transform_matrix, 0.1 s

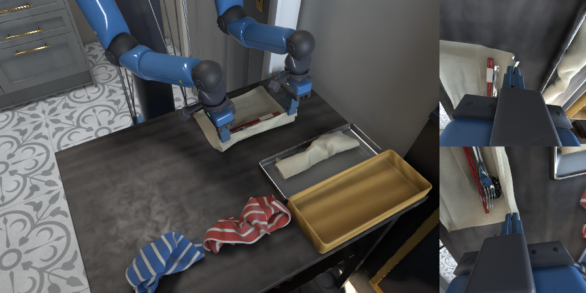R 521 27 68, 7 17 -98, 100 -1 7, 2. L 515 264 65, 6 0 -100, 100 -1 6, 2. Base. Camera 1104 -284 790, -58 30 -76, 46 89 -1
right matrix: 0.000 0.998 0.067 0.521 0.985 -0.011 0.172 0.027 0.172 0.066 -0.983 0.068; gripper: 0.002
left matrix: 0.006 0.998 0.058 0.515 1.000 -0.007 0.003 0.264 0.003 0.058 -0.998 0.065; gripper: 0.002
base: 0.000 0.000 0.000

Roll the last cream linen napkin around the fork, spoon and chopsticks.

right matrix: -0.006 0.999 0.048 0.502 0.985 -0.003 0.172 0.027 0.172 0.048 -0.984 0.066; gripper: 0.005
left matrix: -0.002 0.999 0.049 0.496 1.000 0.002 0.003 0.264 0.003 0.049 -0.999 0.064; gripper: 0.004
